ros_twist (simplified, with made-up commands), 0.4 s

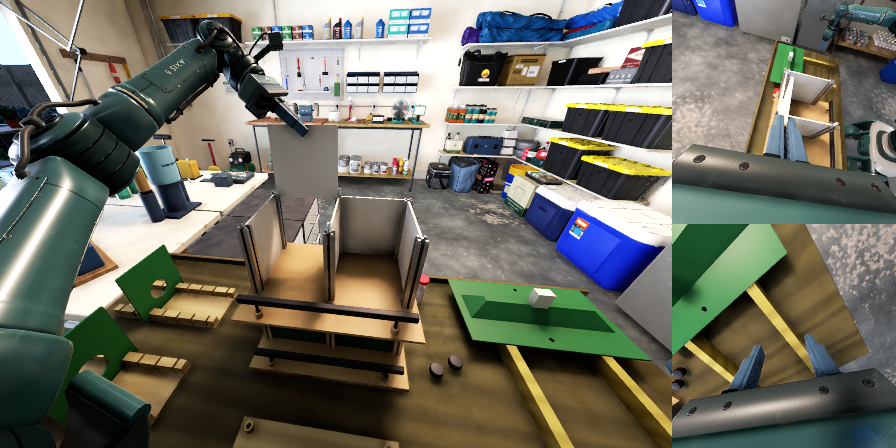R 503 -497 155, 0 0 -100, -20 -98 0, 57. L 572 265 501, 15 -73 -67, -98 -20 0, 3. Base. Head 19 31. Camera 114 30 570, 81 28 -51, 33 -94 0

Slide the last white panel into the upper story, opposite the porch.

right_twist: {linear: {x: 0.000, y: 0.000, z: 0.000}, angular: {x: 0.00, y: 0.00, z: 0.00}}
right_gripper: {position: 0.057}
left_twist: {linear: {x: 0.000, y: 0.000, z: -0.090}, angular: {x: 0.00, y: 0.00, z: 0.00}}
left_gripper: {position: 0.005}
cmd_vel: {linear: {x: 0.000, y: 0.000}, angular: {z: 0.000}}
head: {pan: 0.00, tilt: 0.00}
